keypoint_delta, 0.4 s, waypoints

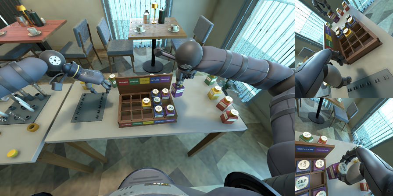R 151 358 390, -1 100 1, 49 0 87, 29, tips 14 25 124, 24 69 125, 6 69 125, -10 43 56, -22 42 51. L -238 418 386, -2 99 14, -99 0 -17, 42, tips 15 -18 125, 24 -76 125, 6 -76 125, -10 -40 66, -22 -40 59. Base. Head -5 51. Camera 553, 0 78 63, 100 0 0

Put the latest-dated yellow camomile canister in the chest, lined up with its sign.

R455530483505500513500500480t500512497i499494498m500494498r500500500l500500500 L418504552496500484488500511t500500499i500500500m500499500r500500500l501501501 E501499
